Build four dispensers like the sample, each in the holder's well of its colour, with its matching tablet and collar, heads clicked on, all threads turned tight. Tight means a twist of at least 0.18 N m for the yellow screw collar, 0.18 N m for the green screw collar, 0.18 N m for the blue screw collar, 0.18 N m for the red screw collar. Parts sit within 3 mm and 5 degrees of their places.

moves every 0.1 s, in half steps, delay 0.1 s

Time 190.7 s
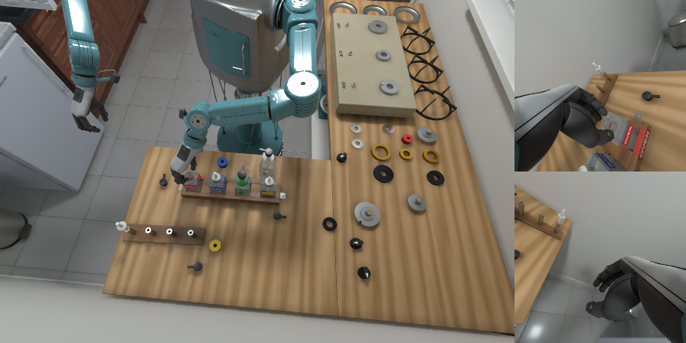C565 R367676376500600500452500412030t515524625i524569626m506569625e365608467 L445688336500600499557500582027t515474624i524432625m507432625e531630366

L505478505t500506500i500495500m500495500
L514460516t500511500i500489500m500489500
L535472538500504500500t500512500i500488500m500488500e542480501
L555496560500508500500e559490503
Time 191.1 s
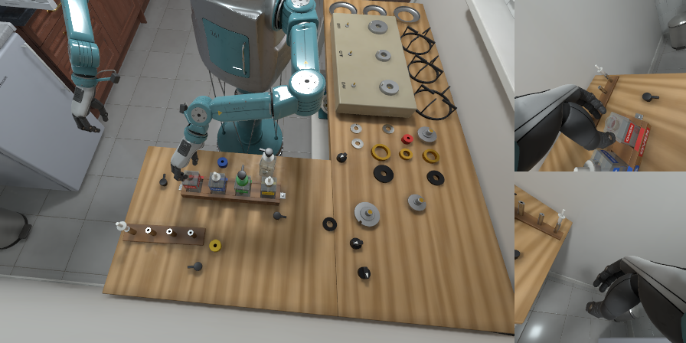C565 R367676376500600500452500412030t515524625i524569626m506569625e365608467 L447683339500600499557501582043t515482624i524424625m507424625e533628366

L565514573500510500500e571502508
L565522575502510500500e568508510
L565528573502510498500
L563538569502510498500
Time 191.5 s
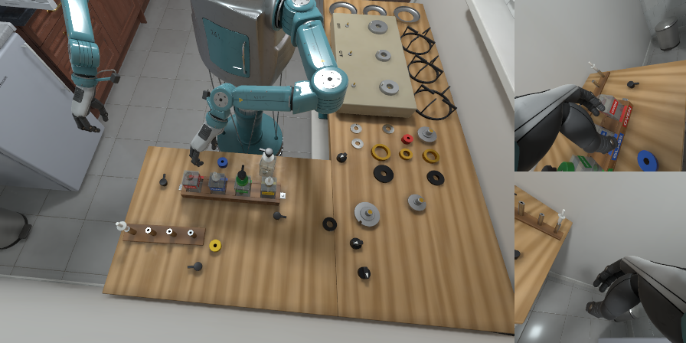C565 R368676376500600500452500412030t515524625i524569626m506569625e365608467 L460686354500600499563501578054t515487624i524419625m507419625e547627368

L549556555502508500500
L533574538502506500500
L516570520
L507552507e498520502
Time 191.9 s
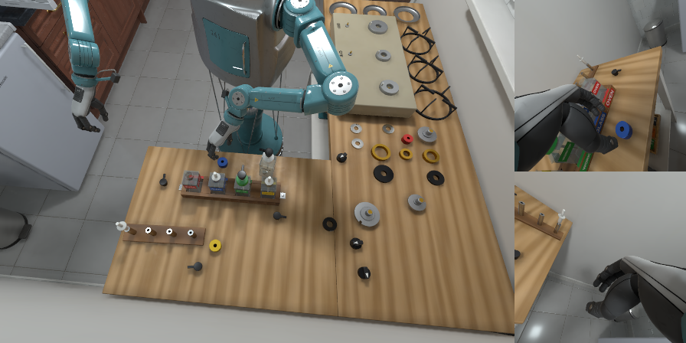C565 R368676376500600500452500412030t515524625i524569626m506569625e365608467 L469697364500600500567500574054t515488624i524419625m507419625e557634371

L502528500
hold
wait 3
L500500500
hold
